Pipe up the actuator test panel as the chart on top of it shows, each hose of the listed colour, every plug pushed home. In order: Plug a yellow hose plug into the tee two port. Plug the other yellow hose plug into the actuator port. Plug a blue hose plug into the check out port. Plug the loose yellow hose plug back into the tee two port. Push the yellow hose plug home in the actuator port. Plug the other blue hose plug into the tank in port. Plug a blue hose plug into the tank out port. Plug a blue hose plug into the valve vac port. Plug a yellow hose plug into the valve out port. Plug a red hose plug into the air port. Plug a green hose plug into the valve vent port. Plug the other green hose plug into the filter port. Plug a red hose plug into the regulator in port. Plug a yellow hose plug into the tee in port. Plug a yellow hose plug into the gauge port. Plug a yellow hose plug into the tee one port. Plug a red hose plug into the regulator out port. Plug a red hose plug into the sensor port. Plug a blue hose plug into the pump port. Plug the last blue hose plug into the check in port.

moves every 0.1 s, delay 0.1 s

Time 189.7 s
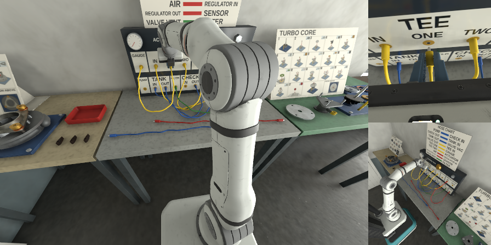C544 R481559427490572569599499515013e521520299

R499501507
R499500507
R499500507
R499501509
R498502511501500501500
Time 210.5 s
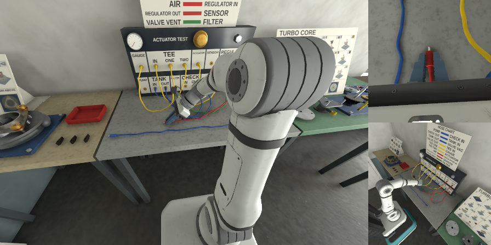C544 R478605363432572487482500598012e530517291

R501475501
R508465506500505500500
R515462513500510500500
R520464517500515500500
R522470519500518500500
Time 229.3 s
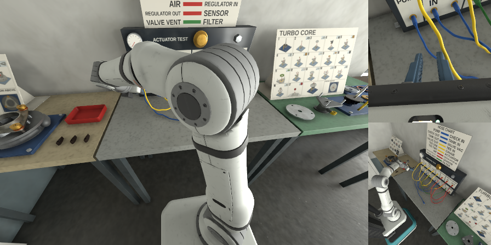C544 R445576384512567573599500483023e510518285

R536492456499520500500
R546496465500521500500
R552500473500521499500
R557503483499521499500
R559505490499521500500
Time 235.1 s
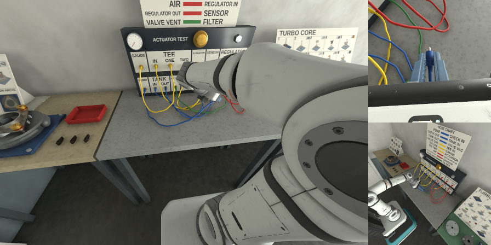C544 R537575374556566550567499425013e536514259

R475491515500480500500
R475492516500481500500
R475494516500481500500
R476495517500481500500
R477497519500481501500
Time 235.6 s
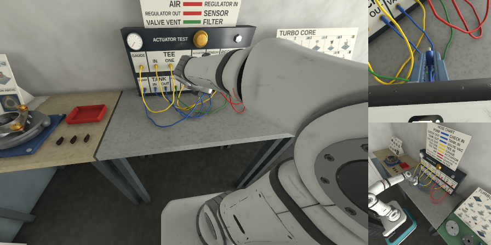C544 R525572381538566565587499450013e536514258

R478499521500481501500
R480503522500480500500
R482507523500480500500
R487512524500481500500
R491516524500481500500
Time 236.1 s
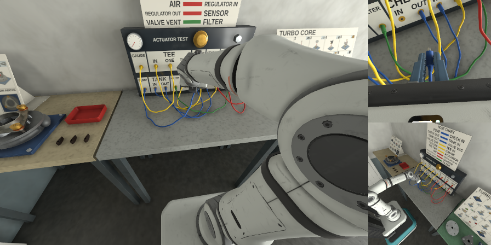C544 R514572392513566574599499484013e534514262

R493521527500481500500
R494524532500483500500
R493525539500489500500
R491525543
R488519543
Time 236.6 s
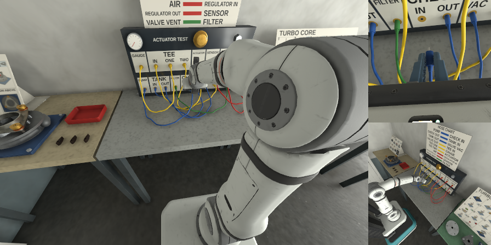C544 R509583409491567574599499513013e531515278

R487512539
R489506531
R492503522
R496501511
hold
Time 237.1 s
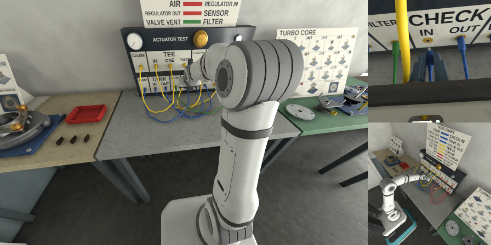C544 R504590427490567574599499514013e527519298

hold
R499503501
R499507504500499500500
R499507505
R499505505
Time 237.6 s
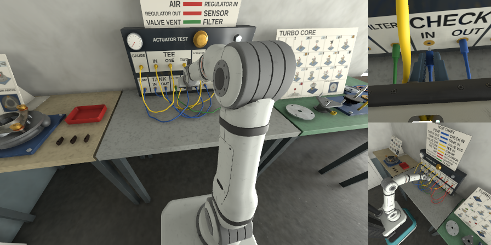C544 R503591429490566574599499515013e527519299

R499502506
R499501507
R499500508
R499500508
R499501509
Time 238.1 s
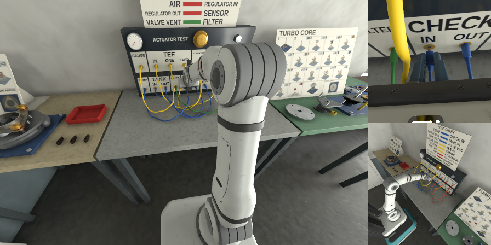C544 R503593432489566574599499515013e526521303

R498501511
R498501513
R498502514
R498502511
hold
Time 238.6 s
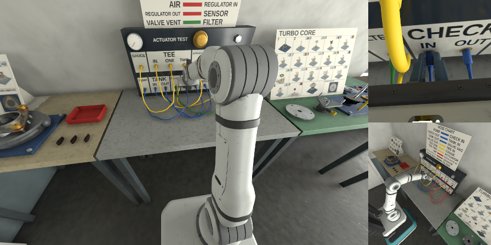C544 R503593435490567573599499515013e526522306

hold
R499501504
R500500499
R500500498
hold
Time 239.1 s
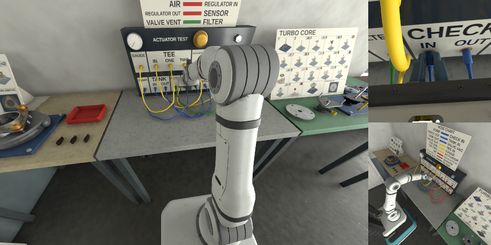C544 R503593434489566574599499515013e526521304

R500500498500500500500
hold
hold
R500500498499500500510
hold
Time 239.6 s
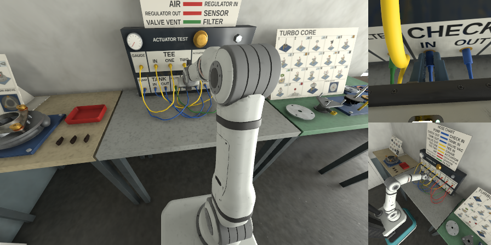C544 R503593434489565575599499515013e526521304

hold
R500499499
hold
hold
hold
R501492493
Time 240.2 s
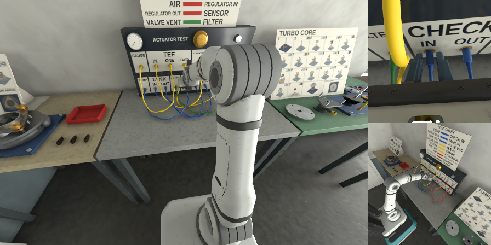C544 R503593433489565575599499515023e526521304

R502483484499500501500
R504473474499500501500
R505469468498500500500
R506465463496500499500
R506464460494501499500
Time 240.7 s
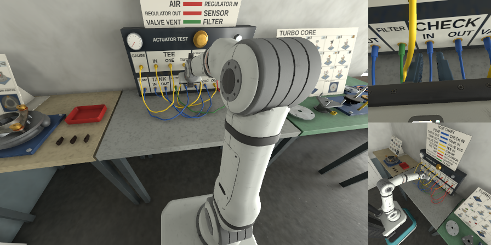C544 R505581422489567574599500515023e528517292

R506463460493501499500
R505463459493500499500
R506463459494500499500
R506463459494500499500
R506462460493500499500
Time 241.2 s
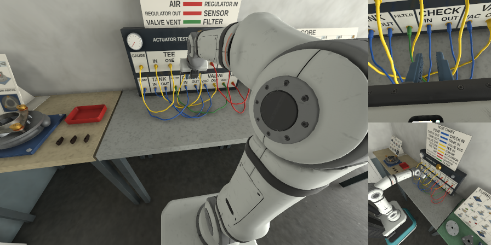C544 R508562400490574566599500515023e532514272

R505462461493500499500
R504460464493500499500
R503457468494501500500
R501456480494501500500
R498459492495500499500
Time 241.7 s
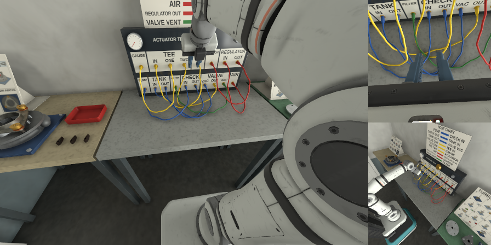C544 R510540381491581558599501514023e535514259

R495470506
R495480512
R497491510
R499497504
hold
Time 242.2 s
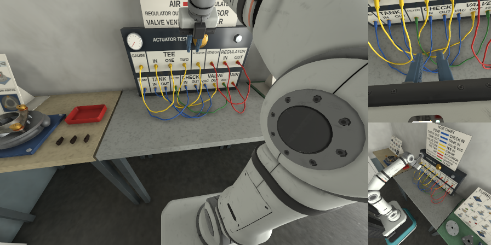C544 R508528383492583555599500515023e533514267

hold
hold
hold
hold
hold
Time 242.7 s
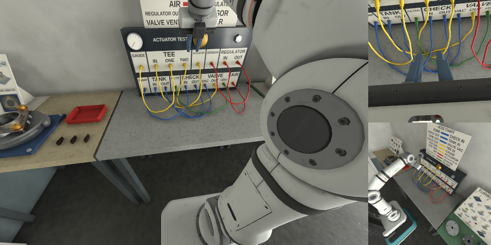C544 R508528383492583555599500515023e533514267

hold
hold
hold
hold
hold
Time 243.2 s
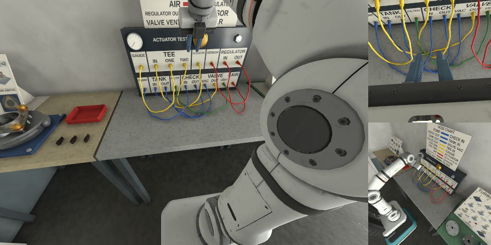C544 R508528383492583555599500515023e533514267

done
